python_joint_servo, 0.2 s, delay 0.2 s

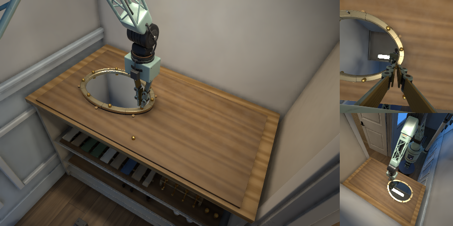R joints 4 43 104 0 32 -3, 796 -59 83, 0 0 -100, -2 -100 0, 7. Torso joints 142. Base. Camera 168 -455 817, 63 25 -73, 47 -88 10
arm.servo_j([0.076, 0.752, 1.821, -0.004, 0.566, -0.048])
arm.gripper.move(0.007)
torso.move(0.142)
base.move(0.000, 0.000, 0.000)

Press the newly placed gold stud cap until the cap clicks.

arm.servo_j([0.076, 0.758, 1.822, -0.004, 0.560, -0.048])
arm.gripper.move(0.000)
